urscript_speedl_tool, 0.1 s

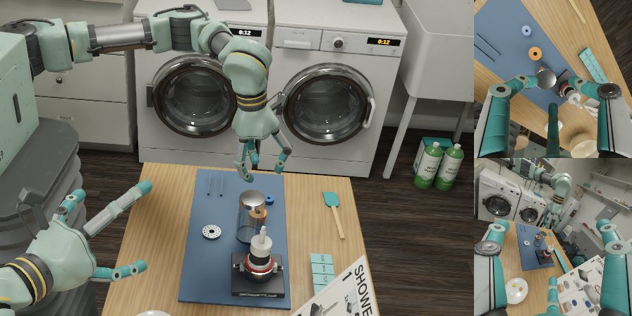R -133 555 592, 52 12 84, 85 -1 -53, 142, tips 0 -82 147, 71 41 147, -71 41 147. L 100 693 918, 20 98 -5, 96 -20 -20, 57, tips 0 37 147, 31 -18 147, -32 -18 147. Camera 899, 4 59 81, 100 -7 0

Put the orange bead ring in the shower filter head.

speedl(in_tool([0.000, 0.000, 0.000, 0.00, 0.00, 0.00]), a=5) # right
rq_move(0) # right
set_thumb([0.000, 0.000, 0.000]) # right
set_index([0.000, 0.000, 0.000]) # right
set_middle([0.000, 0.000, 0.000]) # right
speedl(in_tool([0.118, -0.084, 0.114, -0.29, -0.04, 0.52]), a=5) # left
rq_move(154) # left
set_thumb([0.000, 0.000, 0.000]) # left
set_index([0.000, 0.000, 0.000]) # left
set_middle([0.000, 0.000, 0.000]) # left
